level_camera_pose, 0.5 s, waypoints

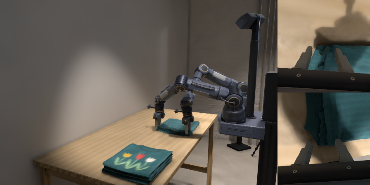R 370 561 1706, 9 99 10, 48 -13 87, 50. L 153 559 1834, -6 98 18, 47 -13 87, 50. Base. Camera 604, 0 16 99, 100 0 0
R593640677509599510548487587050 L538640709494598518547487587050 B500500500

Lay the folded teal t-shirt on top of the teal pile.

R593646676 L538645709494598518547487587050
